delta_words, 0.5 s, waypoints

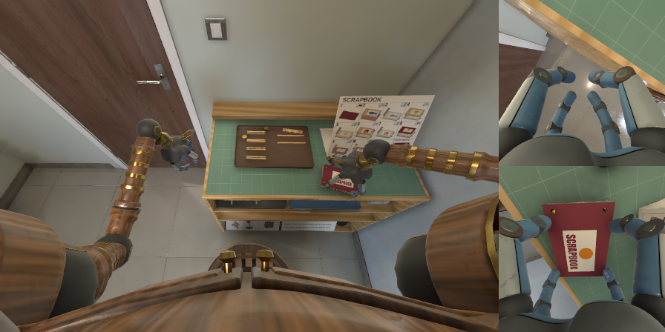R 433 806 400, 5 99 16, 89 -12 45, 138, tips 0 -81 179, 75 1 179, 4 76 179, -80 -3 179. L -296 816 503, 24 96 14, 94 -20 -27, 40, tips 0 30 179, 30 0 179, 0 -29 179, -30 0 179. Base. Camera 850, 0 87 50, 100 0 0

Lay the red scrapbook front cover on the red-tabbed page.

R right 1 down 1 away 2 tipnear 2 tipleft 1 close 15t500500500i497499500m497495500r508503500 L right 0 tipaway 0 open 1i500500500m500500500r499500500 B500500500
